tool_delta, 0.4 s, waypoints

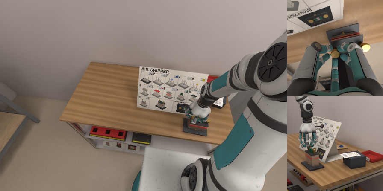R 295 730 354, 0 100 0, 19 0 -98, 32, tips 0 -24 146, 22 -7 146, 14 19 146, -14 19 146, -22 -8 147. Base. Camera 867, 0 82 57, 100 0 0

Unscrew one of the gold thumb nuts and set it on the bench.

R500499500500500495492t500504500i495501500m497497500r502497500l505502500 B499500500
